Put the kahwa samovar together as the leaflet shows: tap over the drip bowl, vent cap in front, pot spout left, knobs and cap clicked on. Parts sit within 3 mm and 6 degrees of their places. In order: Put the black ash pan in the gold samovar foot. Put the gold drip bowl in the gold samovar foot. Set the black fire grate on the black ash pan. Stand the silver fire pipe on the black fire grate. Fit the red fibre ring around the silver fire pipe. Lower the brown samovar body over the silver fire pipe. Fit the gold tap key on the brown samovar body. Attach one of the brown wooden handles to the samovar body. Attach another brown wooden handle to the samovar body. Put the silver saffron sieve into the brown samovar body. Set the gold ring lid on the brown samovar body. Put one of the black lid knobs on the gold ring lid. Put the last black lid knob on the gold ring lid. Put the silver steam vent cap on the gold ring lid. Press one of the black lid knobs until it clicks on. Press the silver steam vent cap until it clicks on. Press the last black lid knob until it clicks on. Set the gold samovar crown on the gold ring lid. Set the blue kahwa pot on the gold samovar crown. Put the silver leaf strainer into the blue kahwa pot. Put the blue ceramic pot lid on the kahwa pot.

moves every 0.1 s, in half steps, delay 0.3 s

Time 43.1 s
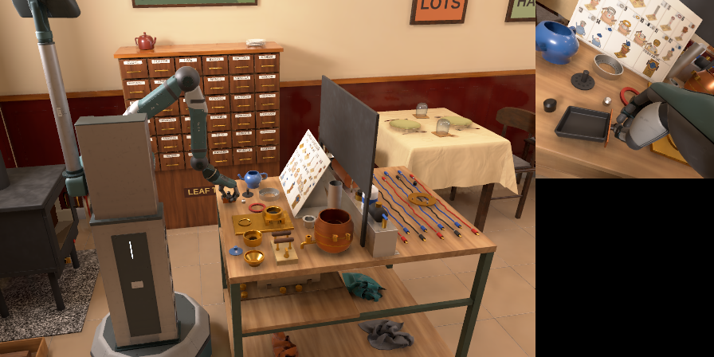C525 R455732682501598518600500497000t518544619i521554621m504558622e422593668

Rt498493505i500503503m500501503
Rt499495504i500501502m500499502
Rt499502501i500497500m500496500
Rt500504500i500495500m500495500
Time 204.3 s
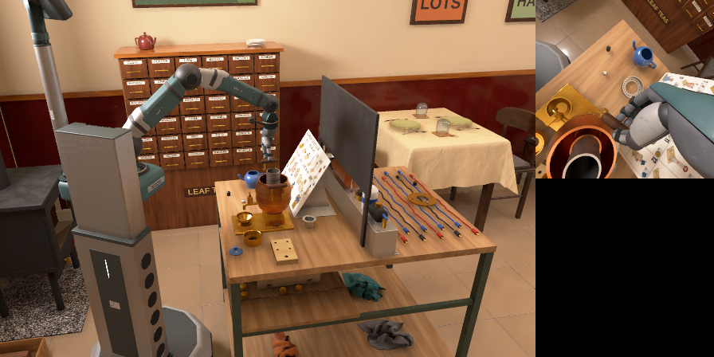C525 R501679670512580441485560579013t514533624i522559625m504561625e427586647

R500506500
R500510500500500502500
R500512500
R500512500
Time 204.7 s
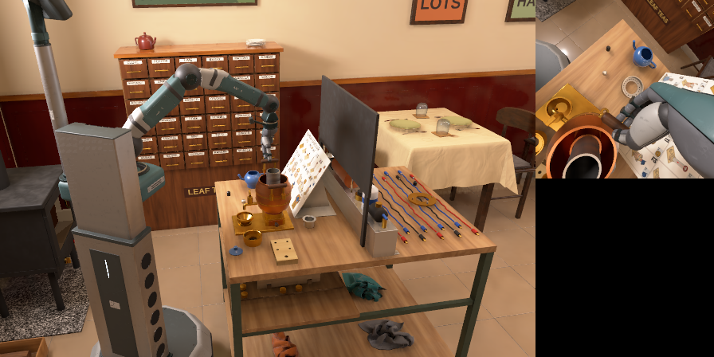C525 R501680670512580441486560579013t514533624i521560625m504561625e427586647

R498510500
R498510500500500500500
R500512500
R500512500
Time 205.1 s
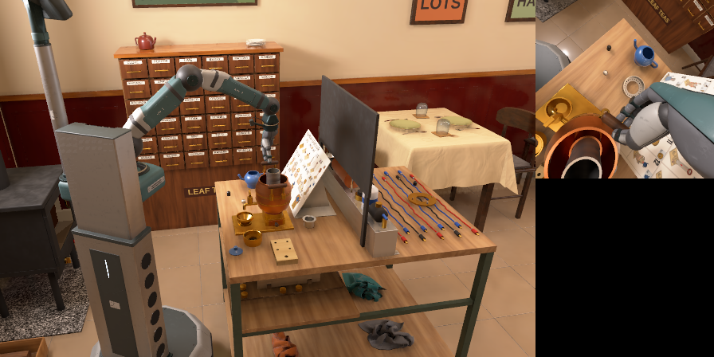C525 R501682670511580441485560578013t514533624i521560625m504561625e428587647

R500512500
R498510500
R500512500
R500512500
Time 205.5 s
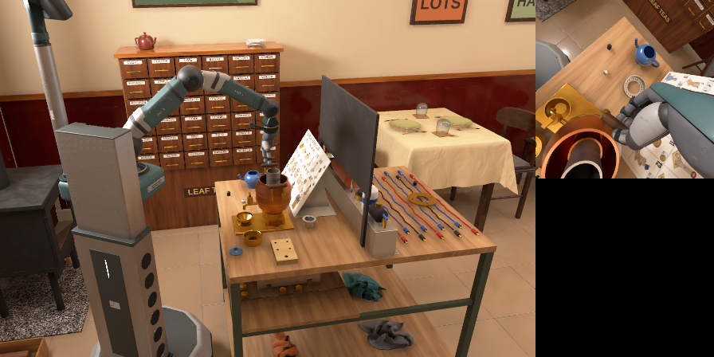C525 R501684670511580441485560578013t514533624i521560625m504561625e429588647

R500512500
R500510500
hold
hold
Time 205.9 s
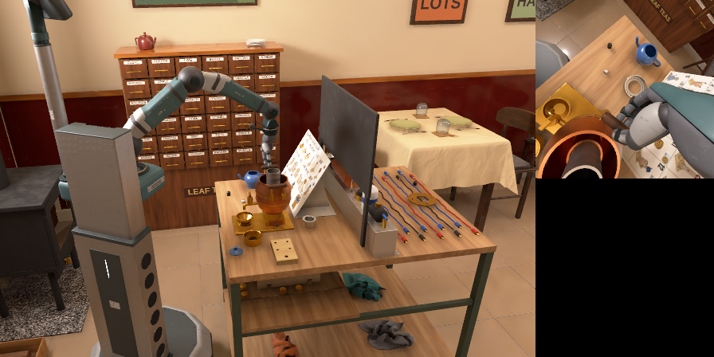C525 R501687670511580441485560578013t515533624i521560625m504561625e429589648

hold
Rt501509498i499494498m500497499
Rt500499500i500499500m500499500
Rt500498500i500502500m500502500
Rt500496500i500504500m500505500
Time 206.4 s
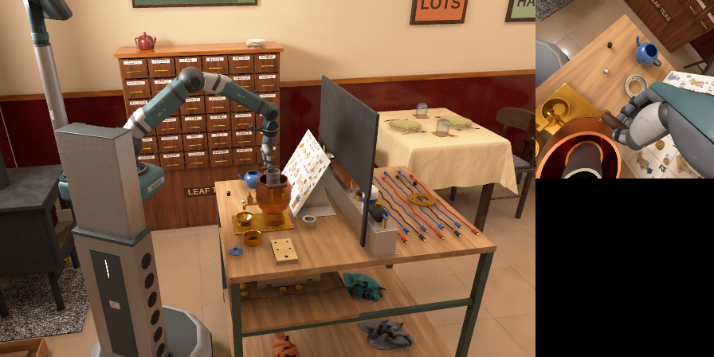C525 R501688670511580441485560578013t515533624i521560625m504561625e430589648

Rt500494500i500508500m500508500
Ri500507500m500506500
Rt501497500
Rt501499500
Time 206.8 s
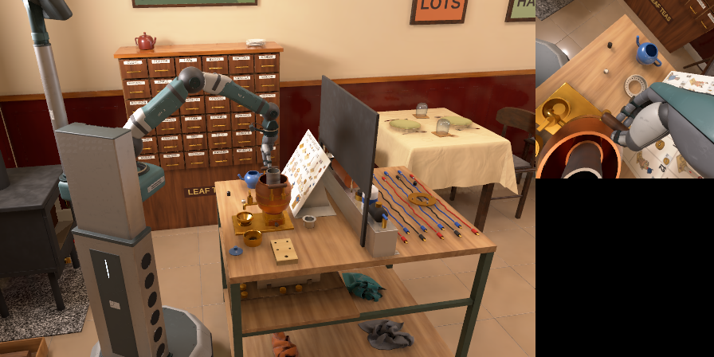C525 R501688670511580441485560578018t514530624i521562625m504563625e430589648

hold
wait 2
R497484512500498500500
R495468524500496500500t500493500i500507500m501507500
R492464530500498498500t500481500i500519500m501519500
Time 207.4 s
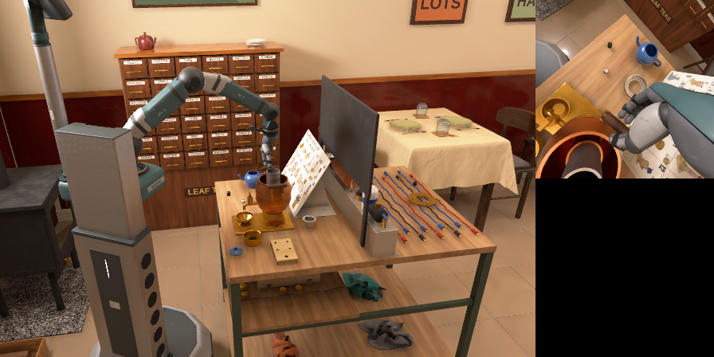C525 R501688670511580441485560578030t515525624i521569625m504569625e430589648

R494472530502504496500t500470500i500529500m500529500
R499486528505514490500t500467497i500534496m500529499
R499502528509524486500t500476496m500524497
R499512528511530483500t500486496
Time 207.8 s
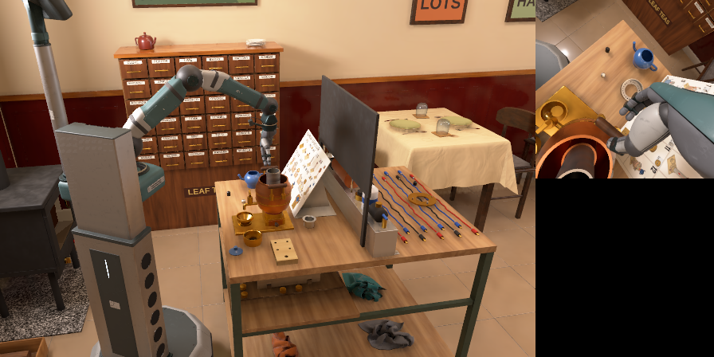C525 R500682675512580441485560578054t515513624i521582625m504582625e428588649

R501516528513532483500
R501518526515532483500t500498499
R501522526515532485500
R499522528517530485500
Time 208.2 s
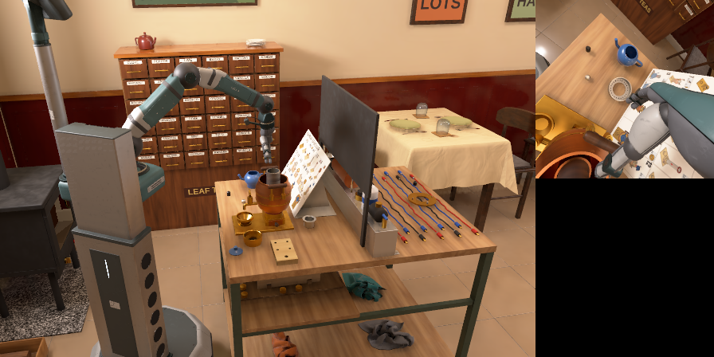C525 R500683681511582444504555583096t515484621i521610621m504610623e425586650

R501524528519530485500
R501524528519530487500
R500528530521530489500
R498534532523530489500
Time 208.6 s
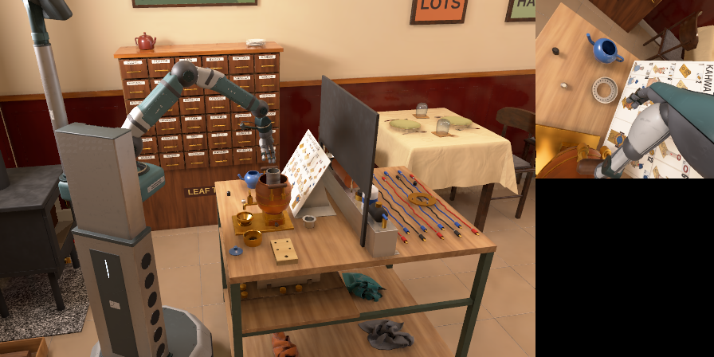C525 R500687687508587452529544585096t515483620i521611621m504611622e423584650

R498538532523530487500
R498544534525528489500
R500552536525526489500
R500562538526526491500
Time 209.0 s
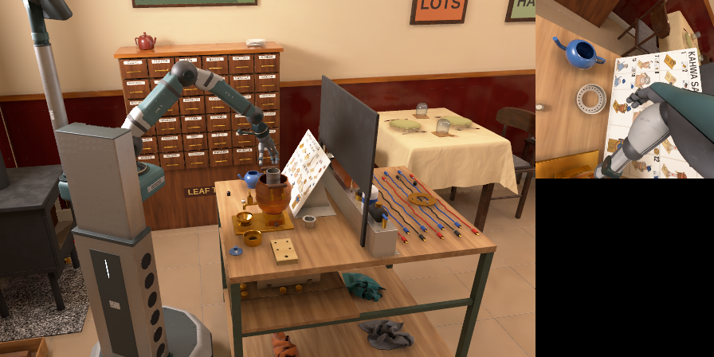C525 R500694693506593464551528581096t515483620i521611621m504611622e423584651

R500572540526526491500
R498584540526522493500
R498590538522518493500
R501582528516512495500
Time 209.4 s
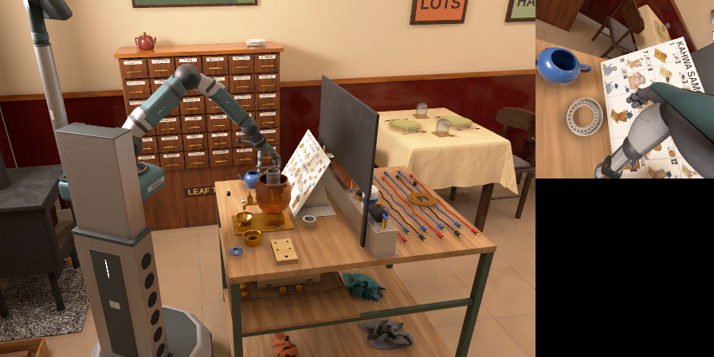C525 R500707702507598482569508572096t515483620i521611621m504611622e426590656

R499572518
R497556510
R498540506502500500500
R500520502
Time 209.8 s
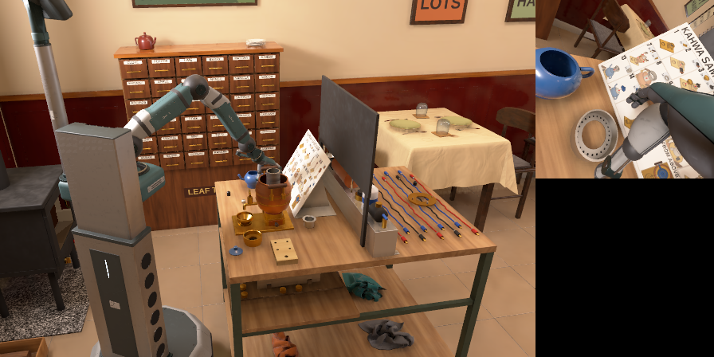C525 R500725708509599493576498565096t515483620i521611621m504611622e432602662

hold
hold
hold
R500500500
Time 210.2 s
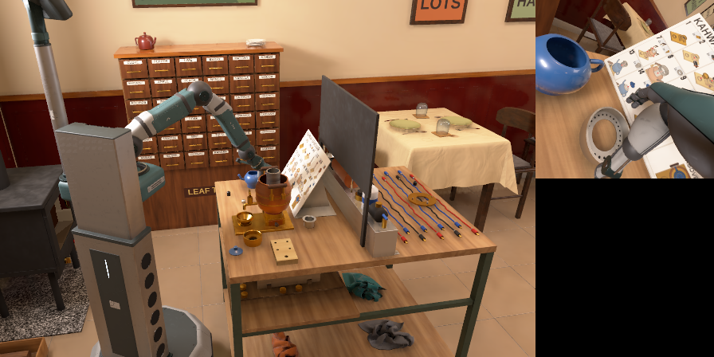C525 R500730709509599494576497565096t515483620i521611621m504611622e434606663

hold
R500504500
R500508500498498500500
R500512500
R500512500
R500512498
R500510498
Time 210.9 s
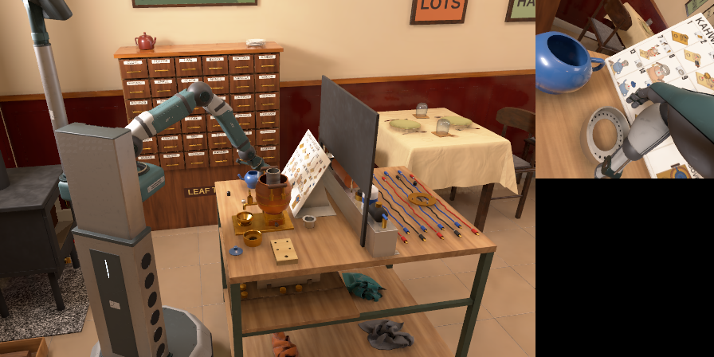C525 R500731709509599493575498566096t515483620i521611621m504611622e434606663

R500510500
R500512500
R500512500
R500512500
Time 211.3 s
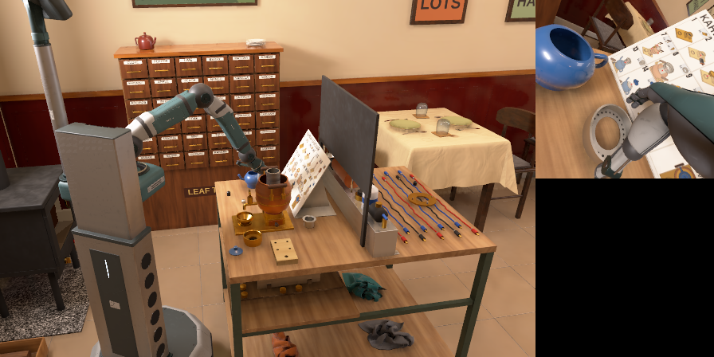C525 R500733709509599493575498566096t515483620i521611621m504611622e435608664

R500510500
R500510500
R500510500
R500510500
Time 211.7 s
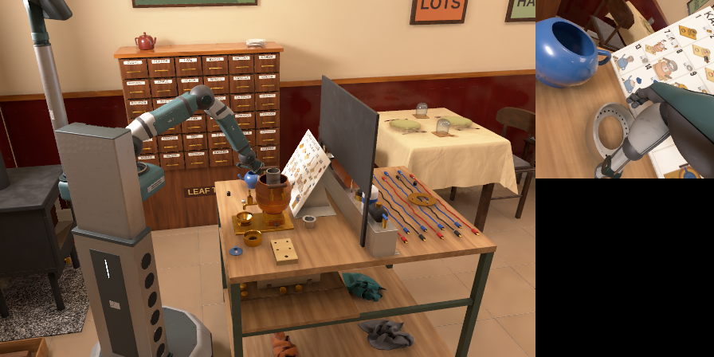C525 R500736709509599493575498566096t515483620i521611621m504611622e435610664

hold
R500502500
hold
hold
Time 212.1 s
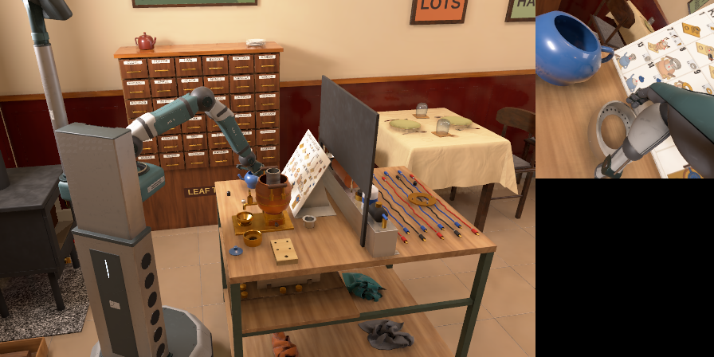C525 R500738709509599493575498566096t515483620i521611621m504611622e436612665

Rt500504503i500496503m500496503
hold
Rt500505502i500495502m500495502
Rt500505501m500498500
Rt500501500i500499500m500499500
Rt500502501i500499501m500499501
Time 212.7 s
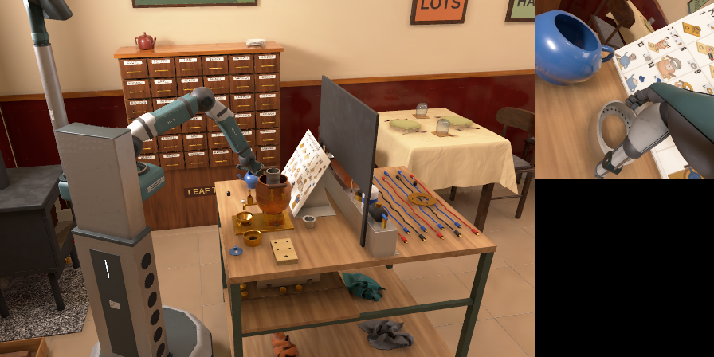C525 R500738709509599493575498566096t515486622i521607623m504608625e436612665

Rt500506502i500497502m500497501
Rt500509503i500495502m500496501
Rt500498500i500501500m500500499
hold
Rt501497499
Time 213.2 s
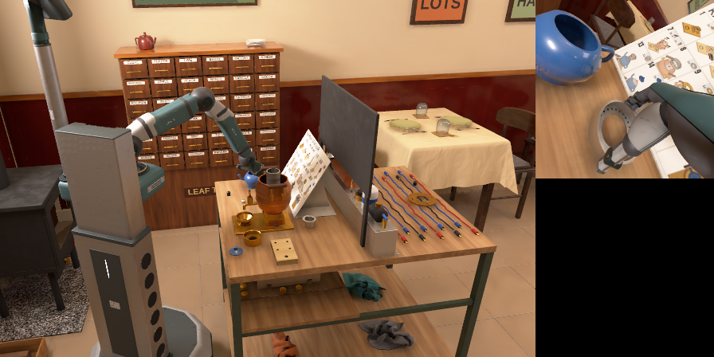C525 R500738709509599493575498566096t515491624i521604625m504604626e436612665

Rm500501500
Rt500506502i500495501m500494501
Ri500495501
Rt500502501i500501500m500495500
Rt500504502i500501500m500501500
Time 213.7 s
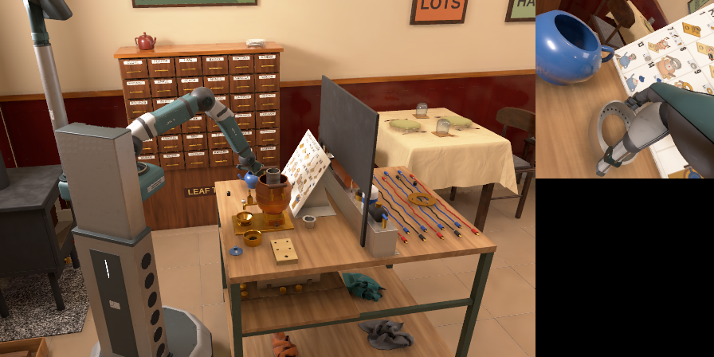C525 R500738709509599493575498566096t515488623i521605625m504605625e436612665

Rt500509503i500499501m500501500
Rt500513503i500495501m500498500
R500496500500502502500t500512503i500493502m500496500
R500490500
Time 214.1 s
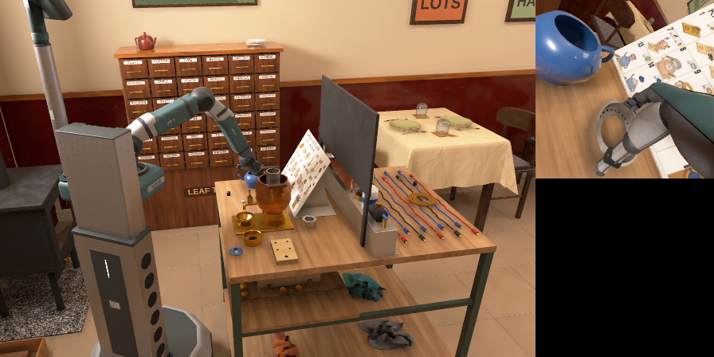C525 R500738709509599493575498566096t515489623i521603625m504602625e436612665

R500478500
R500468500
R500464500
R500468500
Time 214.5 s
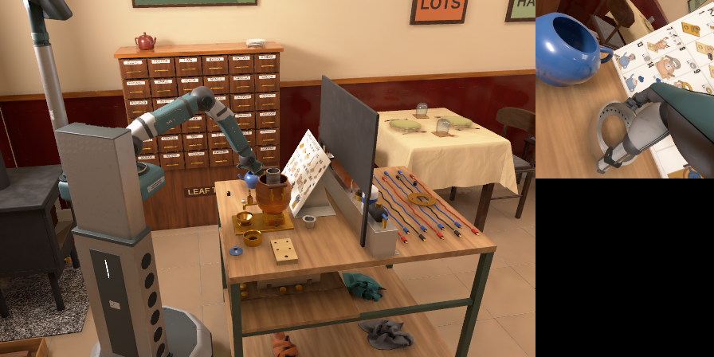C525 R500737709508599493576499565096t515490624i521602626m504602625e435610664

R500478500
R500490500
hold
hold
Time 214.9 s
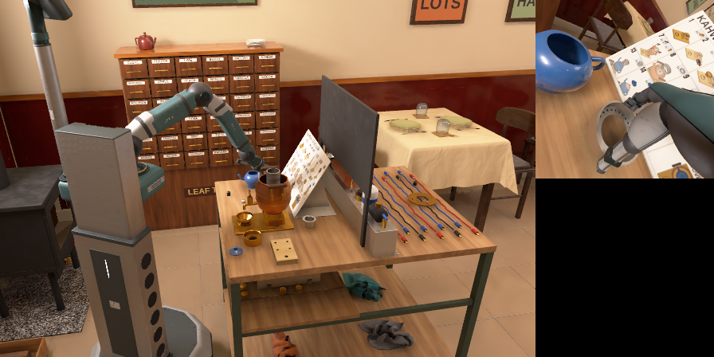C525 R500731709508599493576498565096t515490624i521602626m504602625e434606663

R502476492500502500500
R503450484500504500500
R505422476500504500500
R505408472500506500500
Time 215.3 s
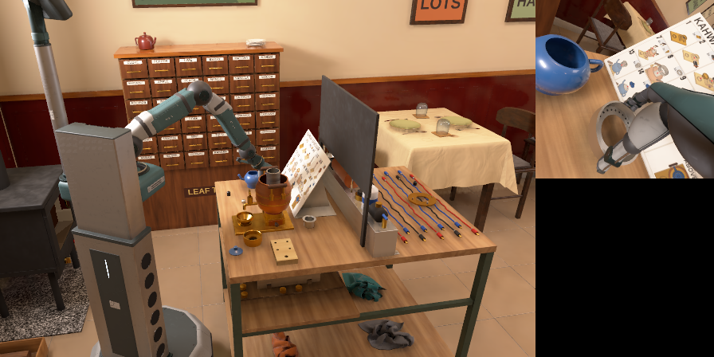C525 R500729709508599493576499565096t515490624i521602626m504602625e433605663

R508396466500506500500
R508392462500506500500
R508392462500508500500
R508394460500508502500
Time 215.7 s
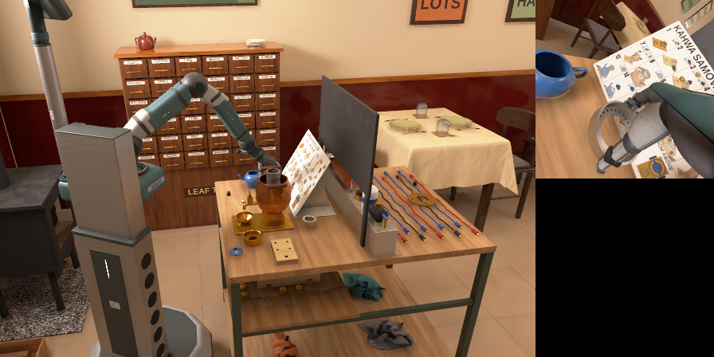C525 R501715705508599493578498563096t515490624i521602626m504602625e429595658

R508396454500510502500
R511398446500510500500
R512406433500512500500
R512420421500516500500
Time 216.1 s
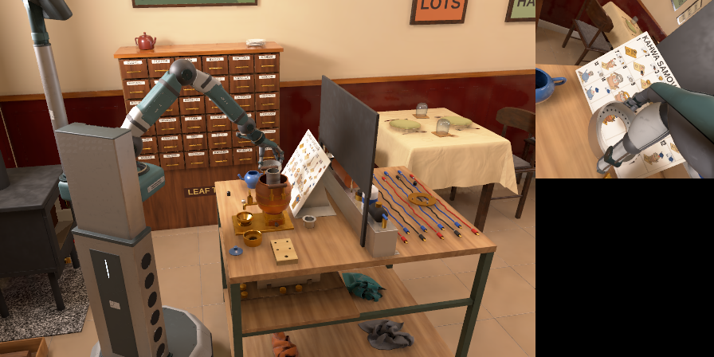C525 R502693697508599493581498559096t515490624i521602626m504602625e421581650

R511444404500520502500
R510466392500522502500
R508484388500522500500t501511503
R506494392500522500500
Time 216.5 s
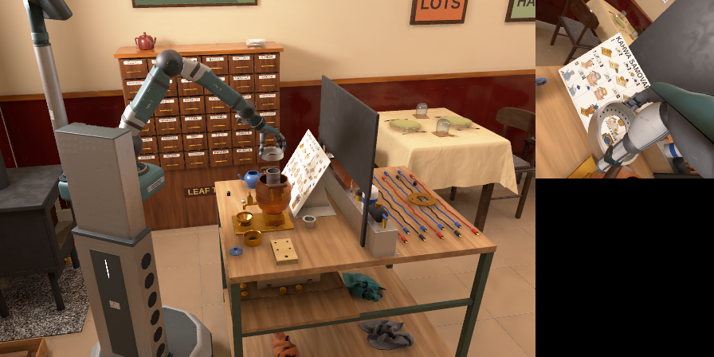C525 R504674684507600493586498551096t515490624i521602626m504602625e412572640

R503500404500520500500
R502504420500516500500
R501510440500512500500
R500512460500508500500
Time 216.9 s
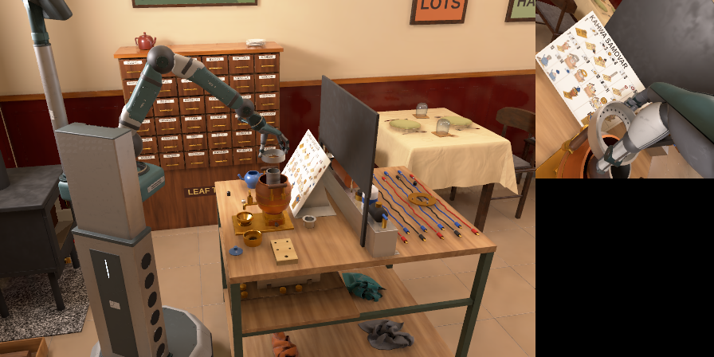C525 R505669663505600493593498537096t515490624i521602626m504602625e407568632

R499510478
hold
hold
hold
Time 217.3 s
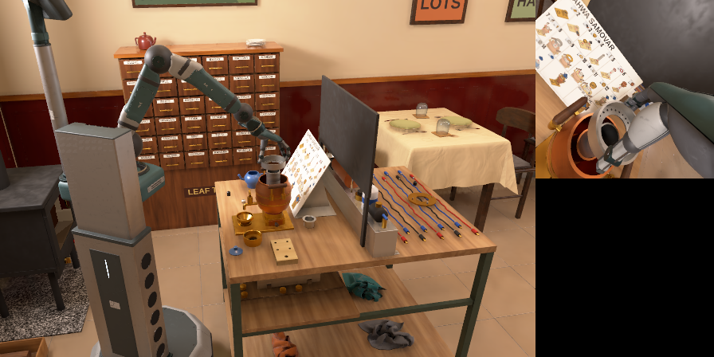C525 R506671650505600493596497528096t516490624i521602626m504602625e407567629

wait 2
R500504500
R500508500498498502500
R500512500
R502512500
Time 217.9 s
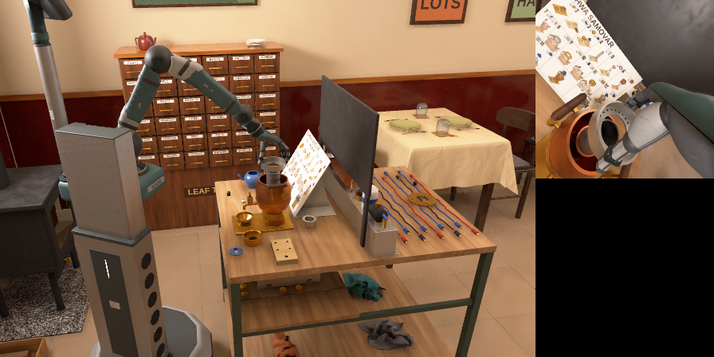C525 R505672649505600493596498528096t516490624i521602626m504602625e407567628

R500512498
R500510498
R500510500
R500510500
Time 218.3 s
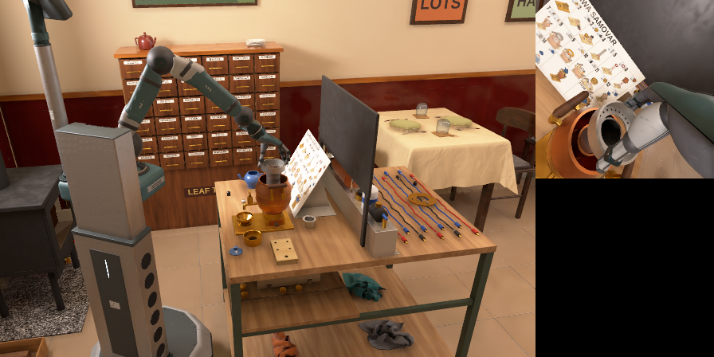C525 R506674649504600492596499529096t516490624i521602626m504602625e409568629

R500512500
R500512500
R500512500
R500510500
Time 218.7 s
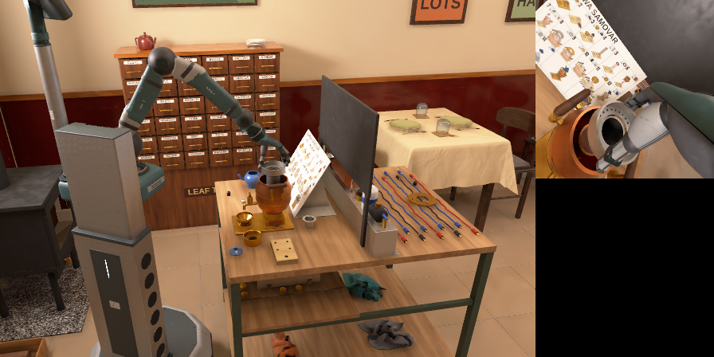C525 R506676649504600492596499529096t516490624i521602626m504602625e409568629

R500510500
R500510500
R498512500
R498512500t499510503m500496501
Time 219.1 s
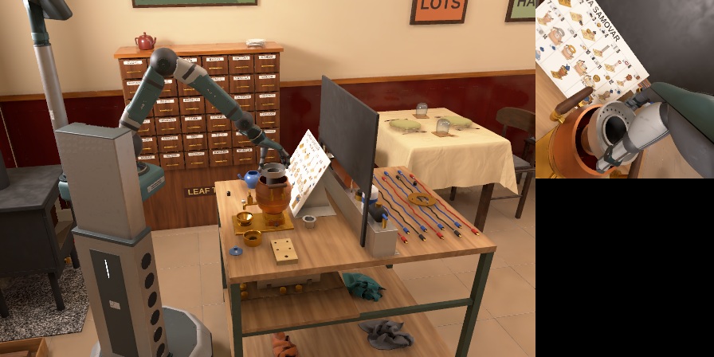C525 R506679649504600492596499529096t516490624i521602626m504602625e411569629

R500512500
R500512500
R500512500
R500510500
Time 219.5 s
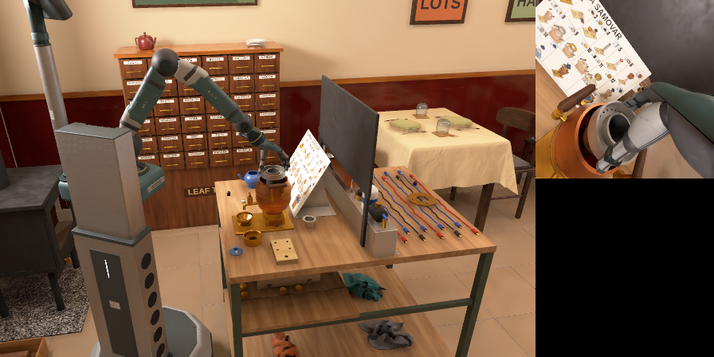C525 R505681649504600492596499529096t515490624i521602626m504602626e412570629

R500510500
R500512500
R500512500
R500510500
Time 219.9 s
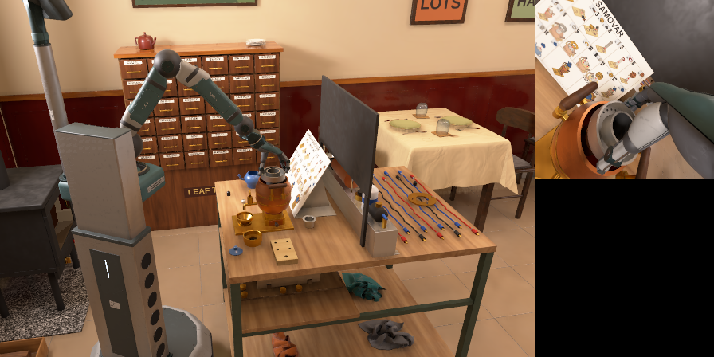C525 R506684649504600492596499529096t515490624i521602626m504602626e414571630

R500510500
R498512500
R500512500
R500510500
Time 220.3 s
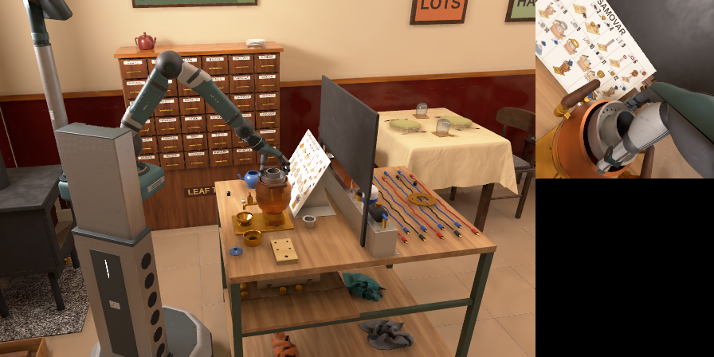C525 R506686649504600492596499529096t515490624i521602626m504602626e415572630

Rt501510502i499495501
Rt501508502i499496501m500497500
Rt500503501i500499500m500499500
Rt500499500i501502500m500502500
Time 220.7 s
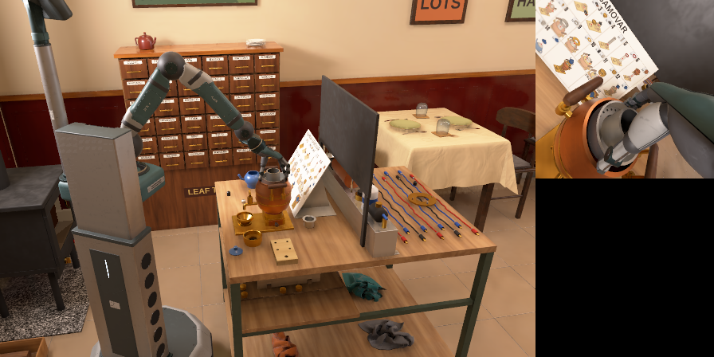C525 R506688649504600492596499529096t515490624i521602626m504602626e416573630

Rt500498499i501504498m500504500
Rt500497499i500506498m500506499
Rt500494497i500507497m500507497
Rt500496498
